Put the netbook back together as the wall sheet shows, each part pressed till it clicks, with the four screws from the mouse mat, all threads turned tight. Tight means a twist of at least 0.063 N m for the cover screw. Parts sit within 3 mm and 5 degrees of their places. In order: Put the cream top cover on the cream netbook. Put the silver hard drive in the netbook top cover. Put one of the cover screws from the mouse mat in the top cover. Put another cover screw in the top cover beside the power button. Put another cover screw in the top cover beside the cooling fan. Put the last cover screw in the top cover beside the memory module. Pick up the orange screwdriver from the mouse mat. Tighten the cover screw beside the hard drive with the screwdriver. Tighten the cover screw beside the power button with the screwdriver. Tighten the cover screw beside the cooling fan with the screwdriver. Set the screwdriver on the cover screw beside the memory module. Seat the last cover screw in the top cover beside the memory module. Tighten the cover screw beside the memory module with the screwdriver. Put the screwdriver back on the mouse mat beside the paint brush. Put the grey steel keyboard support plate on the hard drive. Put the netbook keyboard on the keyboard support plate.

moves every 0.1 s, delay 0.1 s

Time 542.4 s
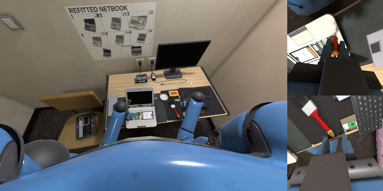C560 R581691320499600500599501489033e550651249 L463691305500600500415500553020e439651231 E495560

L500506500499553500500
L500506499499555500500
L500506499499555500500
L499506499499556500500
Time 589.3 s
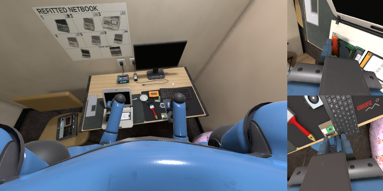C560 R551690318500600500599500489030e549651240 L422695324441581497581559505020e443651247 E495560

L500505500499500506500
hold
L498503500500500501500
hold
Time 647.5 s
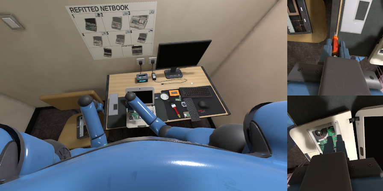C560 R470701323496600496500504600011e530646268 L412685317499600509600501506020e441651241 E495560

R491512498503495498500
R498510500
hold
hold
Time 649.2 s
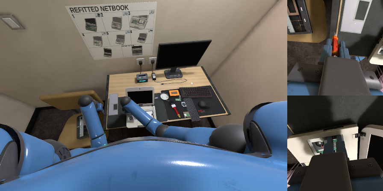C560 R466708322500600500493500600011e526645269 L411685317499600509600501506020e441651241 E495560

hold
R500500500500501500497
hold
R500500500500500500500
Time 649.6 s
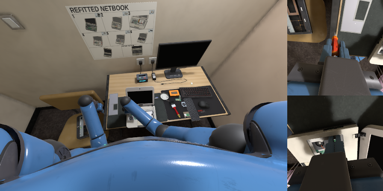C560 R466708322500600500494500600005e525645269 L411685317499600509600501506020e441651241 E495560

R500500500500499500507
hold
hold
hold
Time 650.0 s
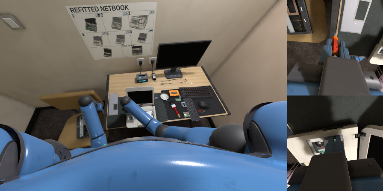C560 R466708322500600500493500600005e525645269 L411685317499600509600501506020e441651241 E495560

hold
R501500500500500500507
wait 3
R500498500
R500496500
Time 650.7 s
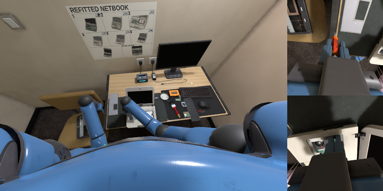C560 R466708322500600500493500600006e526645269 L411685317499600509600501506020e441651241 E495560

R500495500
R500495499
hold
R500499500
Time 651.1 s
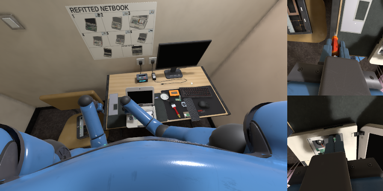C560 R466706322500600500493500600006e526645269 L411685317499600509600501506020e441651241 E495560

hold
hold
R500495500
R502490500
R513489503497500503500
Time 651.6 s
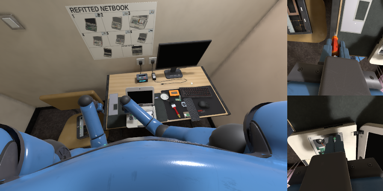C560 R466705322500600500493500600006e526645269 L411685317499600509600500506020e441651241 E495560

R527492507495499507500
R541496511494497510500
R550498511494495511500
R554499507497493510500
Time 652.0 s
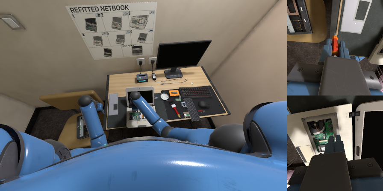C560 R480702326488599492489507599006e534647267 L412685317499600509600500506020e441651241 E495560

R555499503502490508500
R556500500507486505500
R557501499509482501500
R559501500508479496500
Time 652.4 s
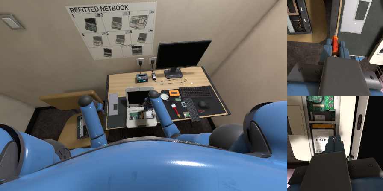C560 R505702327478597494471500596006e545650258 L411685317499600509600500506020e441651241 E495560

R559501503507477494500
R559501504505477493500
R560500504504477492500
R560501502504478492500
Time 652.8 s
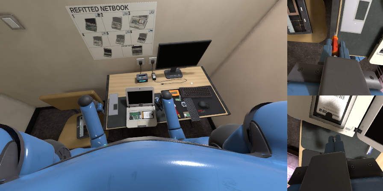C560 R531702328487599497440495580006e549651251 L411685317499600509600500506020e441651241 E495560

R559503502504478492500
R555507502503480493500
R548513501502483494500
R530518501501489495500
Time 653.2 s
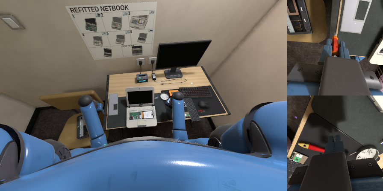C560 R555704328497600500418497558006e549651249 L411685317499600509600500506020e441651242 E495560

R511520501
R502517501
R500512501
R500508500
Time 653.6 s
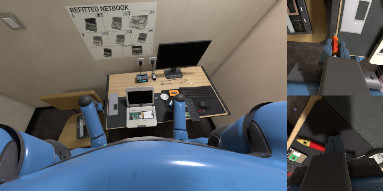C560 R561712328500600500415500552006e550651249 L411685317499600509600501506020e441651241 E495560

R500504500
hold
hold
R500500500500500500510
R500500500500500500506
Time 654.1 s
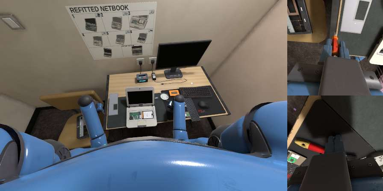C560 R561714328500600500415500552006e549651249 L411685317499600509600501506020e441651241 E495560

hold
hold
hold
hold
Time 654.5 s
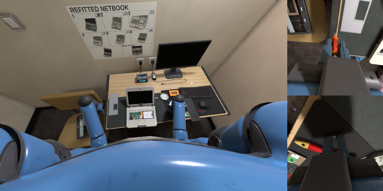C560 R561714328500600500415500552012e550651249 L411685317499600509600501506020e441651241 E495560

hold
hold
R500492500
R499484500500502501503
R499480500501512504500
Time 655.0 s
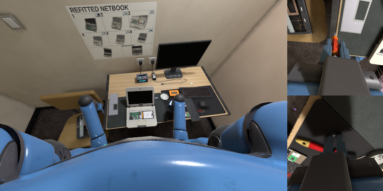C560 R561711329500600500415500553012e550651249 L411685317499600509600501506020e441651241 E495560

R499480501503522507500
R499483502503529510500
R498487502502533512497
R498492501501534513500
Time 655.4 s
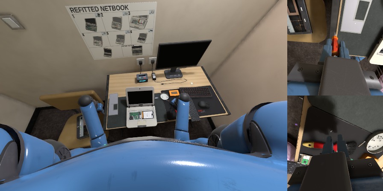C560 R560703329489599506440488579015e549651248 L411685317499600509600500506020e441651241 E495560

R498495501500534513500
R498496501499534514500
R498497501498534515500
R498498500497533516500
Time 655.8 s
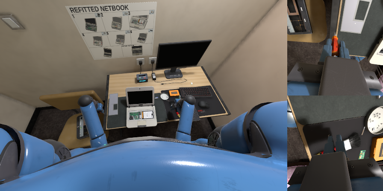C560 R559701330474595516491481598009e549651246 L411685317499600509600500506020e441651241 E495560

R498500498497532516500
R498504496498532516500
R497508494498530515500
R498513495499523511500
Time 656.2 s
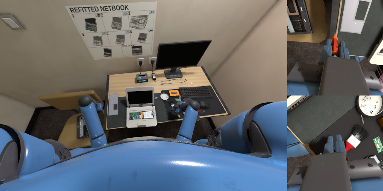C560 R558702329462588528542489590009e546651241 L411685317499600509600501506020e441651241 E495560

R499516497500514506500
R499516498500506503500
R500512499500502501500
R500507500
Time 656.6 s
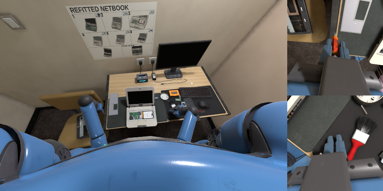C560 R558709327460584535559495581009e543650237 L411685317499600509600500506020e441651242 E495560

R500502500
hold
hold
R500503500500495500500
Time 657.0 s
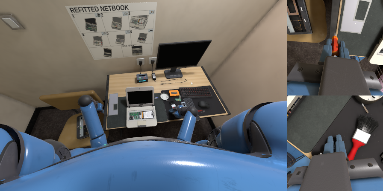C560 R558710327460585535559494580009e543650237 L411685317499600509600501506020e441651241 E495560

R499505501500492500500
R499505501500494499500
R499505500
R500503500
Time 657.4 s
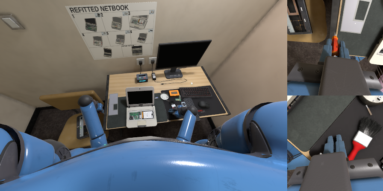C560 R557712327458585532552494585009e544650239 L411685317499600509600501506020e441651241 E495560

hold
hold
hold
R500501499
hold
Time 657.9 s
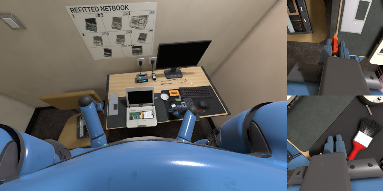C560 R557712328458585532552494585009e545650239 L411685317499600509600500506020e441651242 E495560

hold
R500501498
hold
hold
R500501498
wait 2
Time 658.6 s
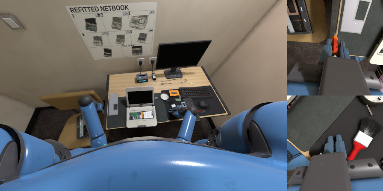C560 R557712327458585532552494585009e545650239 L411685317499600509600500506020e441651241 E495560

R500501499499500500497
hold
hold
R501501499
hold
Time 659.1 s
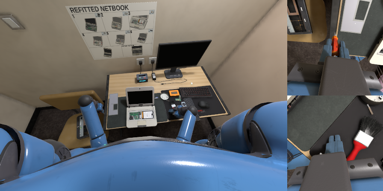C560 R557712327458585532552494585003e545650239 L411685317499600509600500506020e441651242 E495560

hold
hold
R500501500500500500496
hold
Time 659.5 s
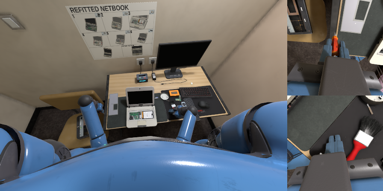C560 R558712327458585532552494585003e545650239 L411685317499600509600500506020e441651241 E495560

hold
R500501500500500500509
hold
R500501500500501500490
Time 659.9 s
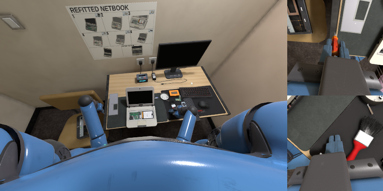C560 R558712327458585532552494585003e545650239 L411685317499600509600500506020e441651242 E495560

R500501500500501500509
hold
hold
hold
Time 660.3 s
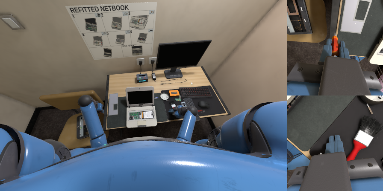C560 R558712327458585532553494585003e544650239 L411685317499600509600500506020e441651242 E495560

hold
hold
hold
R500493500
R499485500499499500500
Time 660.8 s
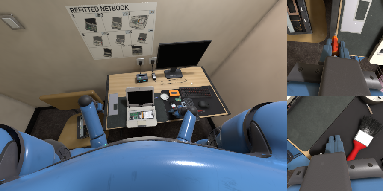C560 R558712327458585532553494585004e544650239 L411685317499600509600501506020e441651242 E495560

R493481500498496497500
R486482501497491494500
R477487501495486490500
R470492501493482486500
